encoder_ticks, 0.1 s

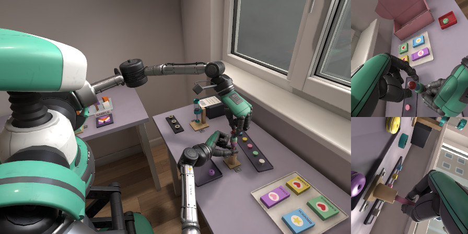R joints 63 38 -73 111 -9 -51 -4, 623 -43 79, 89 -31 -34, 33 94 1, 0, tips 15 35 124, 17 52 126, 7 45 63, -10 43 56, -22 42 51. L joints 107 18 -87 66 108 -62 -27, 616 -47 171, 0 0 -100, -31 95 0, 0, tips 1 -36 124, 29 -58 125, 6 -44 78, -10 -40 70, -21 -39 63. Torso joints 165. Base. Camera 289 -452 603, 24 78 -57, 93 -36 -11
2767,2477,1222,3307,1942,1470,2004,0,15,35,124,17,52,126,7,45,63,-10,43,56,-22,42,51,3268,2251,1055,2803,3276,1346,1743,0,1,-36,124,29,-58,125,6,-44,78,-10,-40,70,-21,-39,63,165,0,0,2048

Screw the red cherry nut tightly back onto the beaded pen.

2766,2478,1221,3311,1943,1468,2003,0,17,54,117,20,35,120,7,44,63,-10,43,56,-22,42,51,3269,2251,1055,2804,3276,1347,1744,10,11,-29,124,18,-65,125,6,-44,78,-10,-40,70,-21,-39,63,165,0,0,2048
